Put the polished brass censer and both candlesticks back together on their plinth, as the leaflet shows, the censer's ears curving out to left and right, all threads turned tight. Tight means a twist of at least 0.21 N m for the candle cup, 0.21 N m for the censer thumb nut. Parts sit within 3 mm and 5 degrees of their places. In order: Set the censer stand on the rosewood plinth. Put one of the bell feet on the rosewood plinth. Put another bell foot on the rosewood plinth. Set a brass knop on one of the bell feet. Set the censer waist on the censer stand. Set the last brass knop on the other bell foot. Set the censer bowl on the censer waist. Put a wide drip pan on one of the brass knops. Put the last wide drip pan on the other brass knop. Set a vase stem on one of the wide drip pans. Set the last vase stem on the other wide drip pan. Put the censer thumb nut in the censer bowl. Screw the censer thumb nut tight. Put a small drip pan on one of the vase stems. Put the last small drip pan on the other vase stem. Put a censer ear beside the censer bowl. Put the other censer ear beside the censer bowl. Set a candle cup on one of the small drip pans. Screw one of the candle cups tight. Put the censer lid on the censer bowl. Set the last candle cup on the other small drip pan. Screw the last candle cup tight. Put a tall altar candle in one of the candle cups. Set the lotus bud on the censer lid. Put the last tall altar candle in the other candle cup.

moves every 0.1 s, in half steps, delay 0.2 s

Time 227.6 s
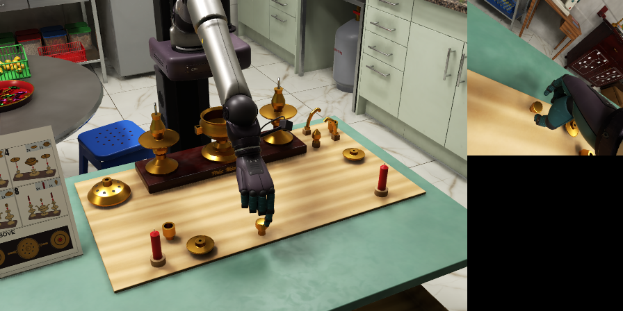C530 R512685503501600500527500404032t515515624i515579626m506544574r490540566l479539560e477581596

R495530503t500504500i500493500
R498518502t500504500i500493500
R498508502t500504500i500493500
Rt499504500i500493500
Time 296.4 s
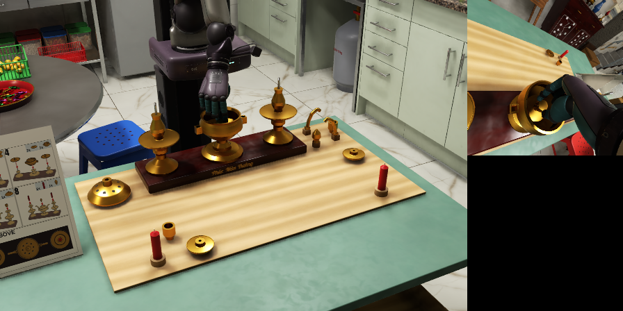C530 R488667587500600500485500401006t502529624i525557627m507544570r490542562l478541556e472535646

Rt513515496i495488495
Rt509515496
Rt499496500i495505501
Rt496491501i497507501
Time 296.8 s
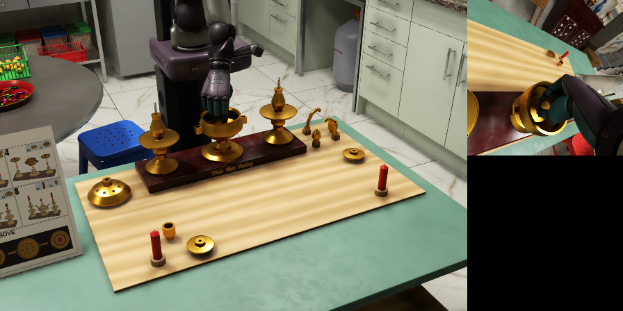C530 R490667586501600500486500401003t519532624i518557626m507544570r490542562l478541556e472535646

Rt495487501i498509501
Rt493493500i502504500
Rt490499500i508500500
Rt486504500i513496500
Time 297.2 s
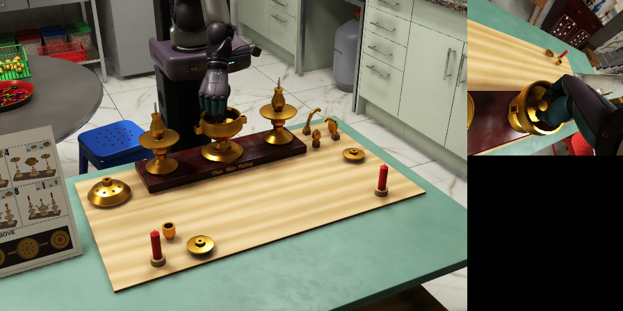C530 R487667587500600500485500401018t515522625i516566627m507544570r490542562l478541556e472535646

Rt485508500i514493500
Rt491509499i508492499
Rt501511499i500490498
Rt510514499i493486496
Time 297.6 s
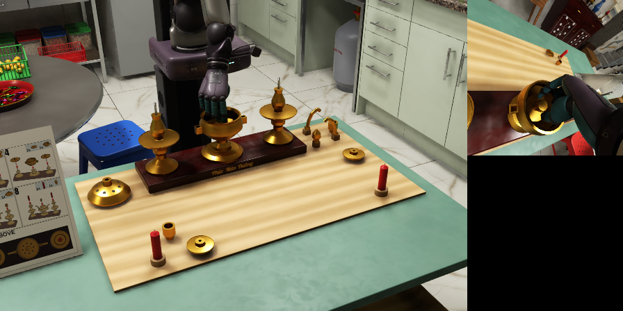C530 R488667586500600500485500401009t499528625i531560627m507544570r490542562l478541556e472535646

Rt512514498i491485495
Rt513509500i493489497
Rt514509499i494489496
Rt514510499i494489496
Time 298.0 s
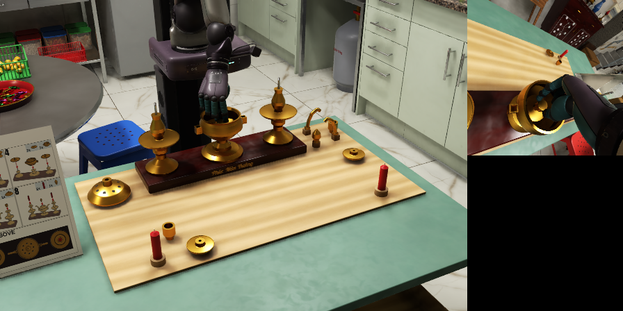C530 R488667587500600500485500401003t500531624i528555626m507544570r490542562l478541556e472535646

Rt515511498i494489495
Rt515512497i493489495
Ri493489494
Rt516513496
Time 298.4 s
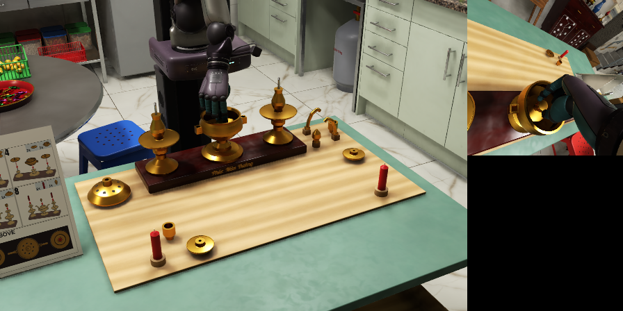C530 R488667587500600500485500401006t503529624i525557626m507544570r490542562l478541556e472535646

Rt513515496i496488495
Ri498488496
Rt497493500i496506501
Rt495488501i497510501
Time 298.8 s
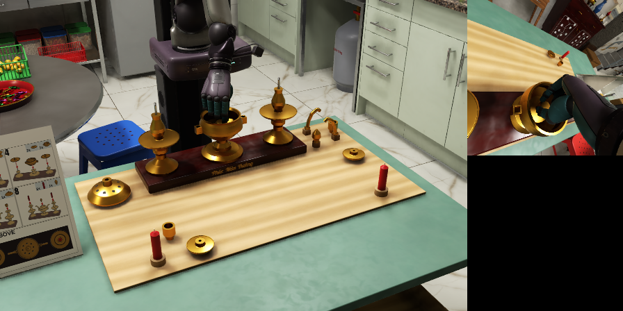C530 R490667586501600500486500401002t520533624i518557625m507544570r490542562l478541556e472535646

Rt493487501i498510501
R491500503t490494500i505503500
Rt487501500i511498500
Rt484506500i514494500
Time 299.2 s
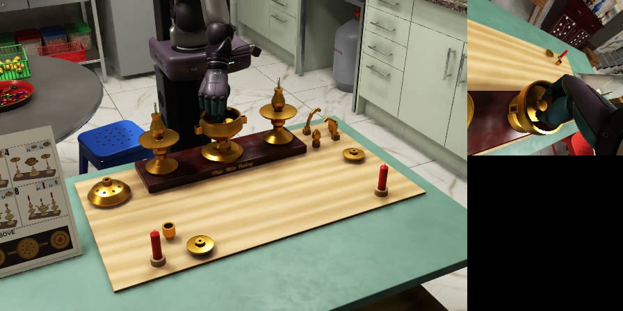C530 R487667587500600500485500401018t514522624i517566627m507544570r490542562l478541556e472535646

Rt488509500i511492500
Rt497510500i504491499
Rt507513499i496487497
Rt512515499i491484495
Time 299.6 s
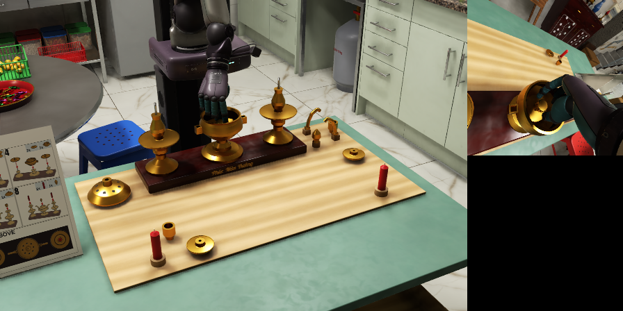C530 R488667586500600500485500401007t499529625i531558627m507544570r490542562l478541556e472535646

Rt514510499i493489496
Ri493489496
Rt514510499i494490496
Rt514511498i493489495
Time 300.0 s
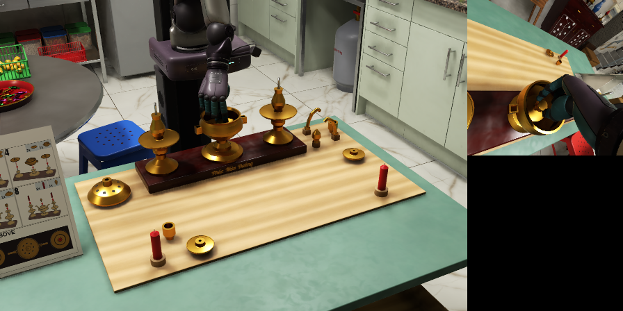C530 R488667586500600500485500401004t502530625i528555626m507544570r490542562l478541556e472535646

Rt514512497i493489495
Rt515513497
Rt515514496i494488495
Rt513515496i495488495
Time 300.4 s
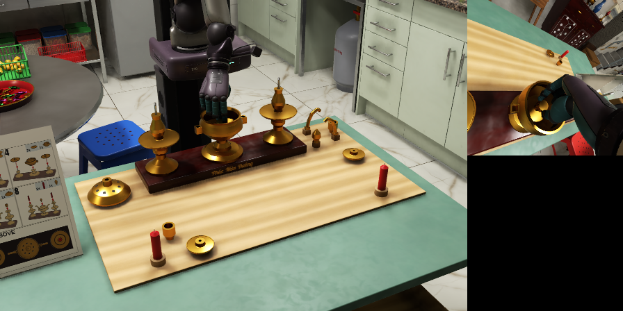C530 R489667587500600500486500401008t506528625i523557626m507544570r490542562l478541556e472535646

Rt509515495
Rt501512496i499489496
Rt496501499i499498499
Rt494489502i498508501
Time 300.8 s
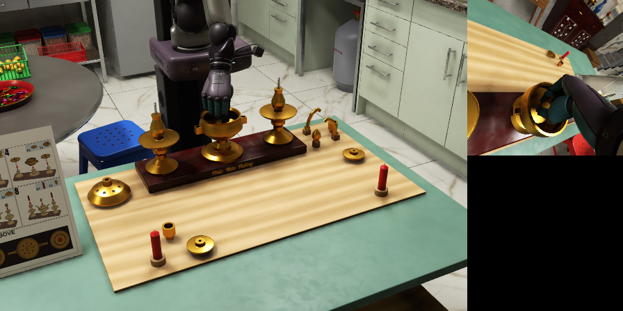C530 R490667586501600500486500401000t521535623i517556625m507544570r490542562l478541556e472535646

Rt494486502i498510501
hold
hold
hold
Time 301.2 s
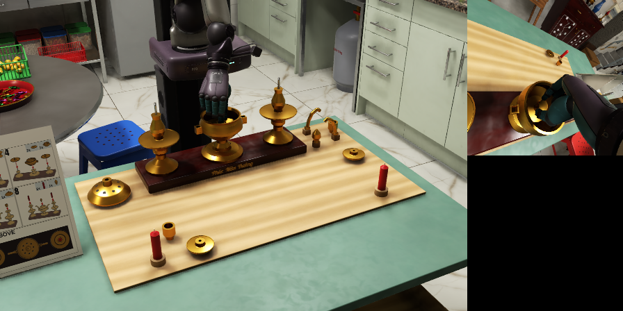C530 R487667586500600500485500401017t516522625i515566627m507544570r490542562l478541556e472535646

hold
Rt500501500i500501500m500500501
R498500502t500503500i500503499m500500502r500500502l501499502
Rl501498503
Rt500502499m499500502l500499502
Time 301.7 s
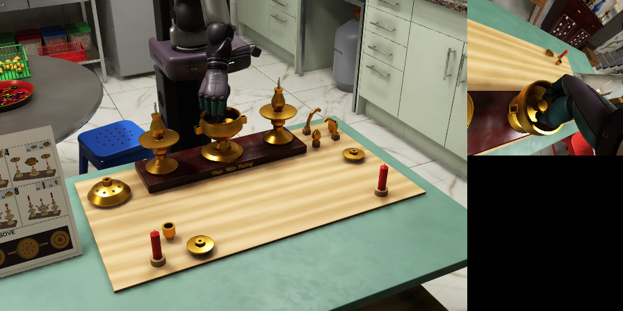C530 R488667586500600500485500401019t515521625i515567627m507544570r490542562l478541556e472535646

Rt500507500i500494500m499500503r500498503l500499502
Ri500494500
Rt500502500i500494500m500500502
Rt500503499
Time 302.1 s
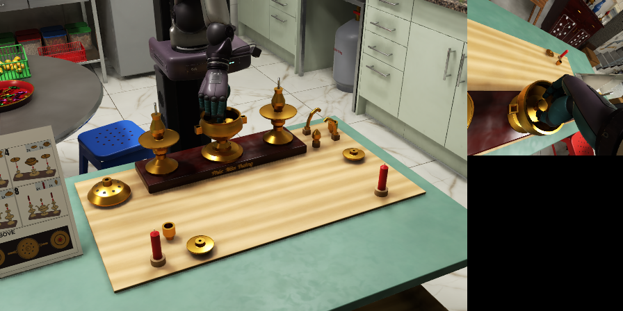C530 R488667586500600500485500401015t515525625i515567626m506544573r490541565l478539559e472535646

Rt501508498i501492498m500500499r500500499
Rt501514496i502487496m500500497r500500497l501501498
Rt501518496i502484495
Rt501517495m500500497r500500497l501501497
Rm500500497r500500497
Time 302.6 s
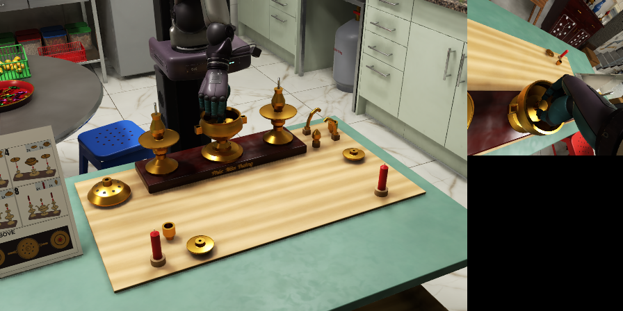C530 R488667586500600500485500401012t515527625i516563626m506544572r490540564l479540558e472535646

Rm500500497r500500497l500500498
Rm500500497r500500497l500500498
hold
Rt502516496m500500497r500501497l500501498
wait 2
Rm500500497r500501498l500501498
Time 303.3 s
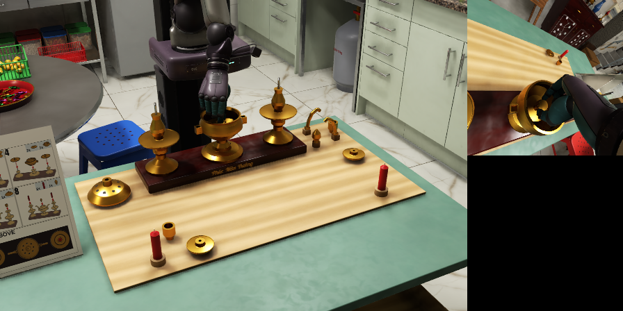C530 R488667586500600500485500401012t515527624i515563626m506544566r490541558l478541553e472535646

hold
hold
Rm500501499r499501499l500500499
hold
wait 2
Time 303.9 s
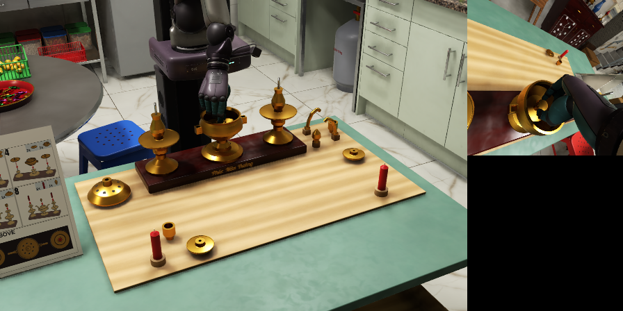C530 R488667586500600500485500401012t515527624i515563626m506545563r490542556l478542551e472535646

hold
hold
R496500501
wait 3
Rt501509498i502491498m500500501r500500501l500500501
Rt500497500i500503500m500500502r500499502
Rt498495500i501505500m500500503r500499503l500499502
Rt493497500i506503500m500500503l501499502
Rt487501500i511499500r500500502l501499502
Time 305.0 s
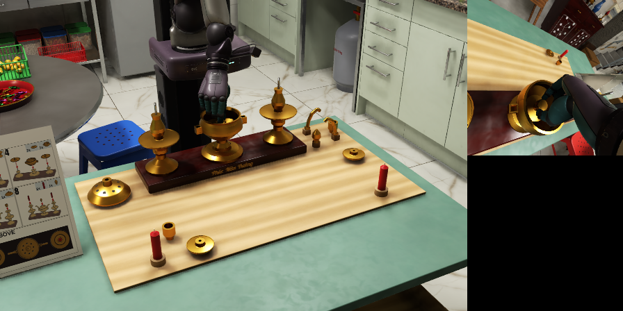C530 R487667586500600500485500401016t515524625i516565626m506545565r490541558l478541552e472535645

Rt485506500i514494500m500500502r500500502
Rt489508500i511492500l500500501
Rt498510500i503491499m500500502l500500501
Rt507513499i495487497r500500501
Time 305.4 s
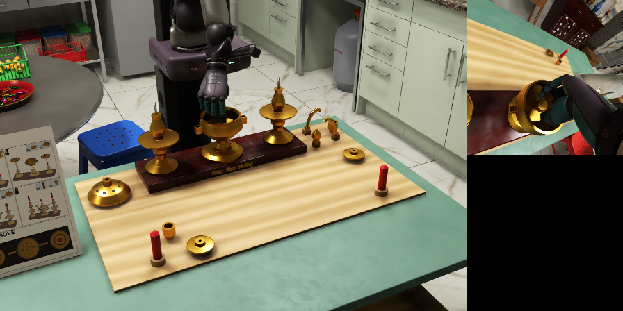C530 R487667586500600500485500401013t501526625i529563626m506545567r490541560l478541554e472535645

Rt512515498i491485495
Rt513510499i493489496r500500501l501500501
Rt513509499
R498498500t514510499i494490496m500500501
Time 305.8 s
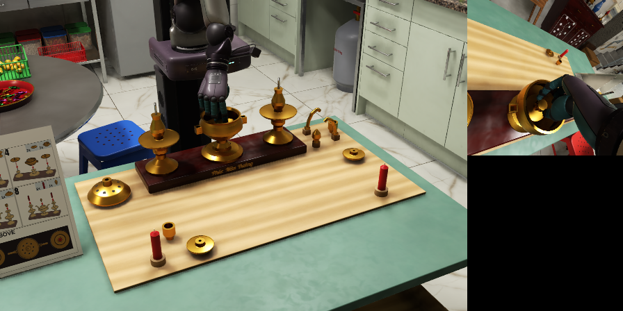C530 R487667587500600500485500401003t501532624i528556625m506545569r490541561l478540555e472535645

Rt513510498i494490495
Rt514511497i493490495
Rt515512497
Rt515513496i494489495
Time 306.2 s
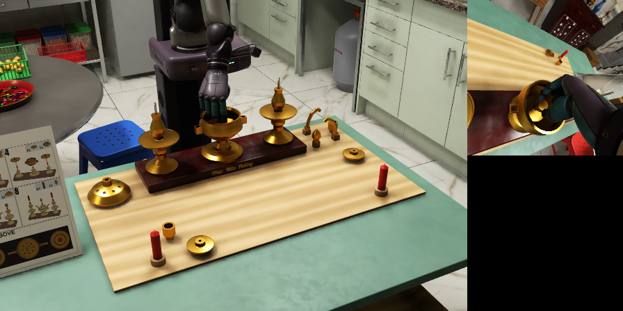C530 R488667587500600500485500401006t503530624i525558625m506545569r490541562l479540556e472535645

Rt515514496i495488495
Rt515515496r500500501
Rt510514497i498488496
Rt508507498i499496498
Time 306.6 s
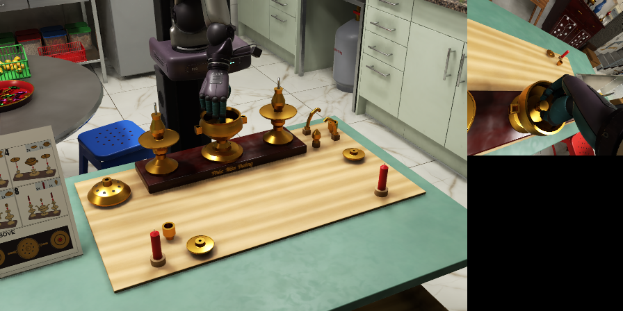C530 R488667586500600500485500401012t508526624i517561625m506545569r490541562l479540556e472535645

Rt506498500i499504500
Rt506496500i499506500
hold
hold
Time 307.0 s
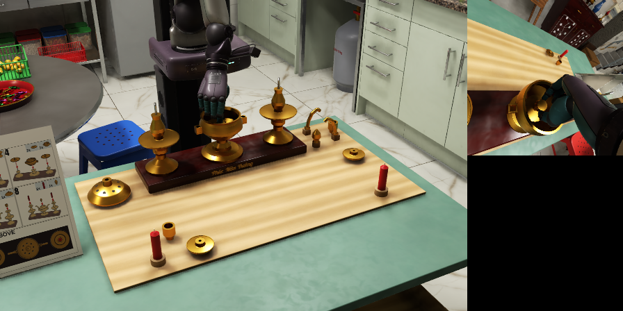C530 R487667586500600500485500401015t512524624i516564625m506545569r490541562l479540556e472535645

Ri500501500
hold
Rt500501500i500501500m500500501
Ri500502500m500500502r500500502l500499502
Rt500502500l500498503
R498496502t500501500m500500502r500500502
R498474502m500500502r500500502l500500502
R500454502500498500500
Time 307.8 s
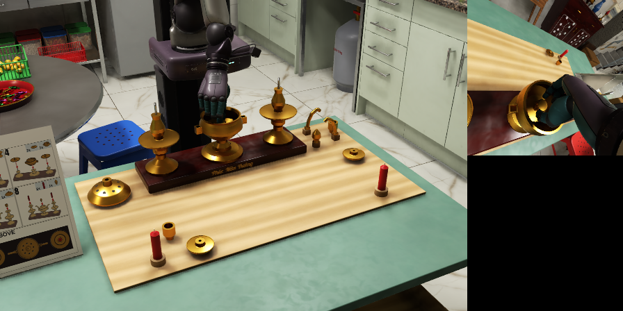C530 R487667586500600500485500401019t515523624i515569626m506545571r490541564l478539558e472535646

R500452502500488500500m500499501r500499501
R500466502500476500500m500499501l501500500
R498480502500466500500
R498490502500460500500m500500501
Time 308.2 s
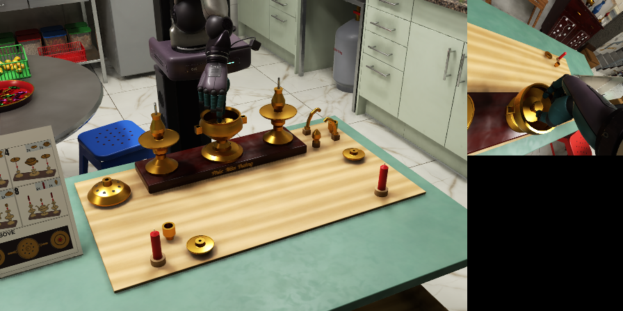C530 R487661586500600500489500401019t515523625i515570626m506544573r490541566l478539560e470532655

R498494502500456500500
R498494502500456500500
R498494502500458500500
R498494502500460500500
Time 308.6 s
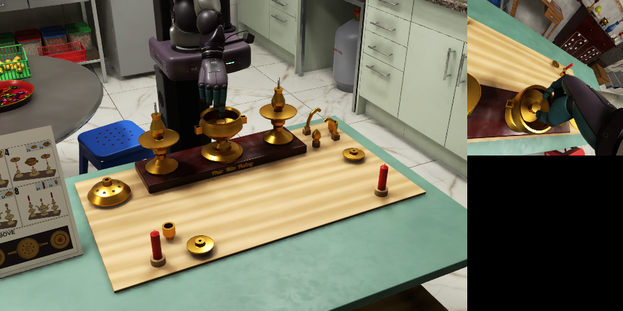C530 R487659586500600500514500401018t515523625i515570626m507544574r490540566l479539559e464532656

R500496502500460498500
R498494502500458498500
R498494502500458498500
R498492502500456500500
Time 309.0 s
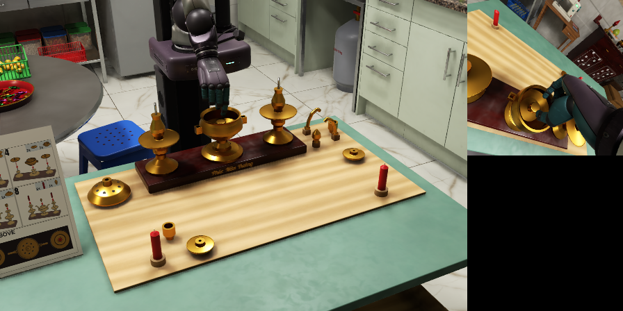C530 R487658587500600500538501408018t515523625i515570626m507544574r490540566l479539559e450533654

R500494500500456500500
R500494500500456500500e393542487
R498494500498464498500
hold
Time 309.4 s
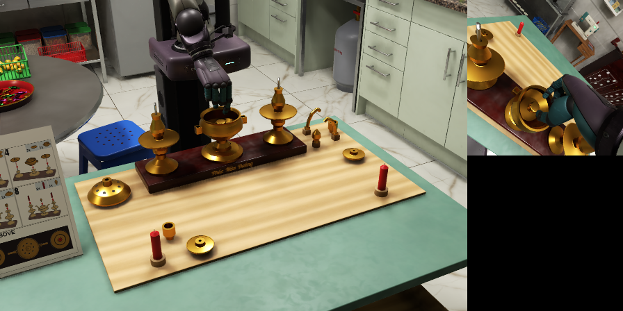C530 R487657587499600501562501421018t515523625i515570626m507544574r490540566l479539559e433538652

hold
hold
hold
hold
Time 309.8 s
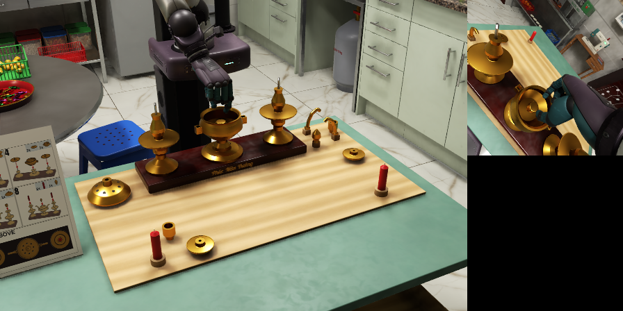C530 R487656587500600500571500429018t515523625i515570626m507544574r490540566l479539559e425542651

hold
hold
R502500502
hold
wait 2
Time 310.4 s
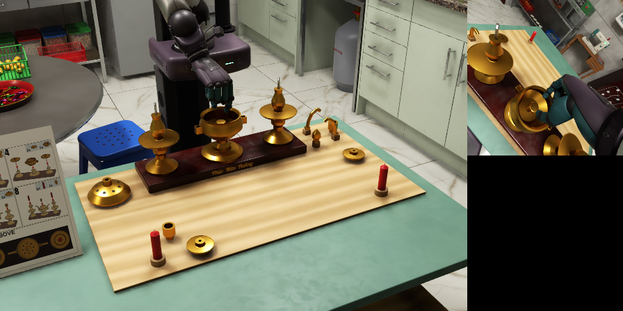C530 R487657587500600500571500429018t515523625i515570626m507544574r490540566l479539559e425542651

hold
Rt500496501i500505501m499500504
Rt500486502i500517502m499503521
Rt500474501i505528501m498524543
Rt500471498i507525499m498549546
Rt500478497i506519497m500557530
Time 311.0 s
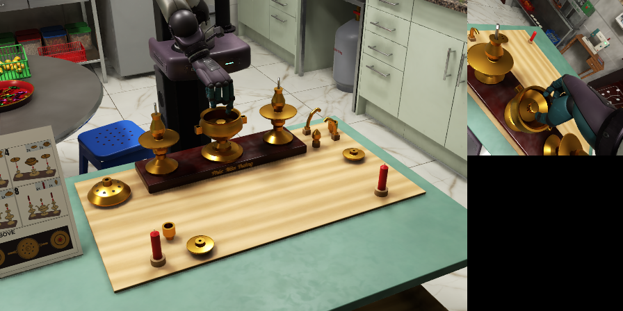C530 R487657587500600500571500429041t515511627i516586628m505547596r490540566l479539559e425542651

Rt500487497i505510497m502536509
Rm502519499
Rm501508499
Rt500505501i500493501m501494500
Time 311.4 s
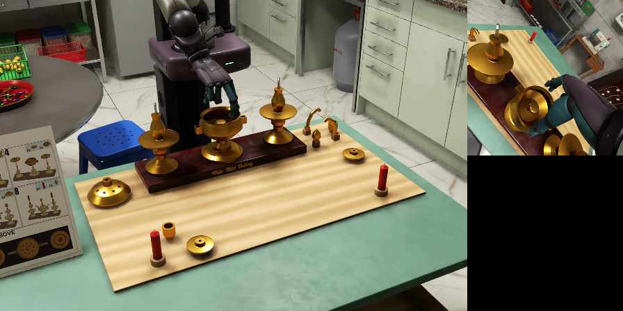C530 R487657587500600500571500429096t515488623i523605624m506600625r490540566l479539559e425542651

Rt500516501i500484501m500487500
Rt500516501i500485501
Rt500513500i500488500m500488500
Rt500512500i500488500m500488500
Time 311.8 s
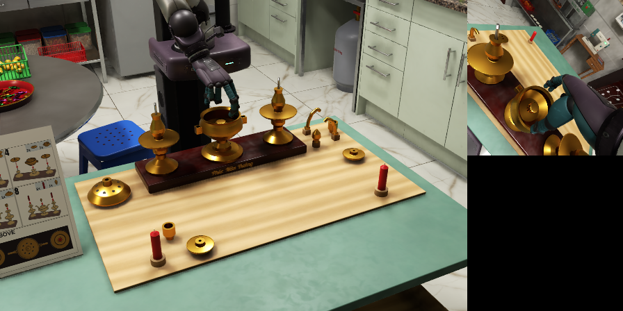C530 R487657587500600500571500429076t515501625i524592625m506592625r490540566l479539559e425542651

Rt500514500i500488500m500488500
Rt500513500i500488500m500488500
Rt500511500i500489500m500488500
Rt500508500i500495500m500495500
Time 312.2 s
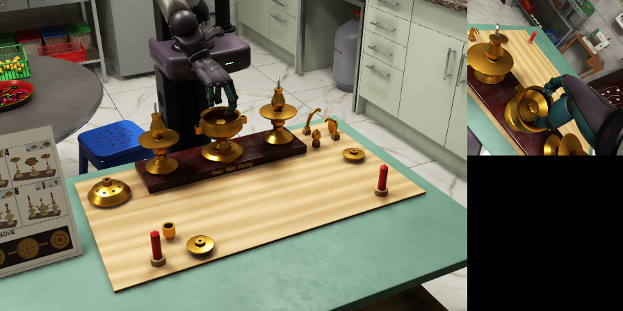C530 R487657587500600500571500429047t515516624i524578625m506578625r490540566l479539559e425542651

Rt500502500i500495500m500495500
R500502502t500503500m500498500
R500518502t500502499i500497499
R500534502t500502500i500499500
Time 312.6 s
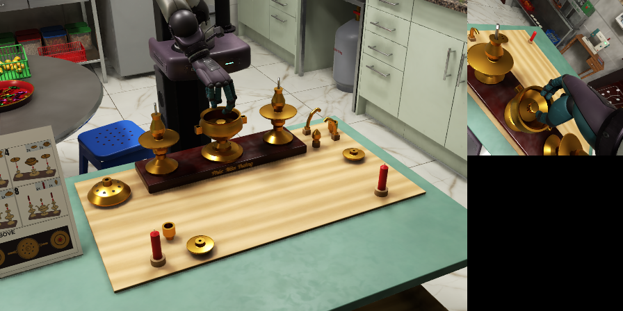C530 R487657587500600500571500429034t515522624i524571626m506571625r490540566l479539559e425542651

R500544502t500506499i500497499m500497499r500500499
R500546502t500499500i500501500m500501500r500500501
R500542502t500499500i500501500m500501500
R500534502r500500501
